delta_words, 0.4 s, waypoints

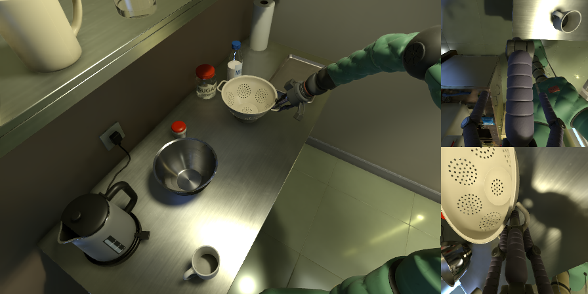R 243 713 716, -51 82 27, 77 29 58, 24. L -96 428 -106, 0 100 0, 4 0 100, 102. Camera 822, 1 82 58, 100 -1 0

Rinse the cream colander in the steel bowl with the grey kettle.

R left 3 down 4 away 1 ccw 1 close 24 L away 1 tipaway 0
